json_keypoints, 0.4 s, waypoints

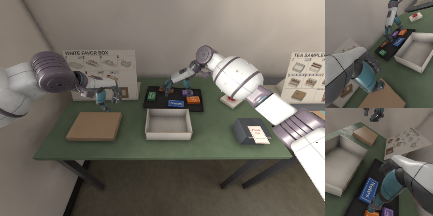R 809 -89 874, 0 0 -100, 11 99 0, 112, tips 21 -9 153, 30 124 155, 6 124 155. L 630 222 966, 1 0 -100, -90 44 -1, 31, tips 21 -33 153, 30 -84 154, 6 -84 155. Base. Head 0 47. Camera 218 0 1384, 68 0 -73, 0 -100 0
{"right": {"points": [809.4, -89.8, 993.9, 801.9, -155.1, 873.7, 816.3, -23.7, 874.1], "thumb": [21.2, -8.5, 153.4], "index": [30.2, 123.7, 154.6], "middle": [5.6, 124.3, 154.6]}, "left": {"points": [628.6, 221.3, 1085.9, 607.3, 232.6, 965.6, 652.9, 210.5, 966.1], "thumb": [21.0, -32.7, 152.9], "index": [29.7, -83.6, 154.5], "middle": [5.8, -83.9, 154.8]}, "base": [0.0, 0.0, 0.000], "head": [0.000, 0.819]}

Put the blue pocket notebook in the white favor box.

{"right": {"points": [806.0, -88.3, 956.6, 798.4, -153.4, 836.4, 813.2, -22.3, 836.8], "thumb": [21.3, -8.5, 153.4], "middle": [5.7, 124.6, 154.6]}, "left": {"points": [628.7, 220.7, 1085.9, 607.1, 231.6, 965.6, 653.1, 210.2, 966.1], "thumb": [21.1, -32.5, 153.0], "index": [29.1, -83.3, 154.5]}, "base": [-1.1, 0.1, 0.000]}
